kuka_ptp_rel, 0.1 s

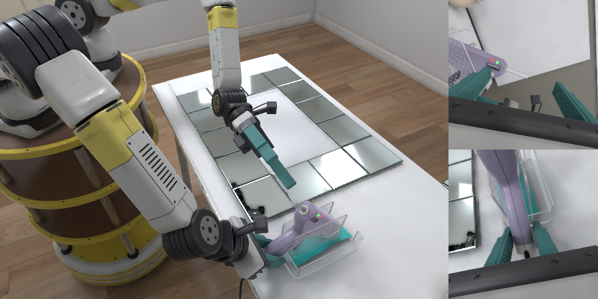R joints 17 62 -5 76 62 37 66, 794 -244 41, 47 44 -76, 69 -72 0, 36. L joints 12 67 30 100 134 52 48, 770 -151 212, 69 -72 1, -34 -32 88, 110. Camera 820 -567 676, -27 66 -70, 93 35 -3

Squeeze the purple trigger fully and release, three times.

R: GRIP(29.7)
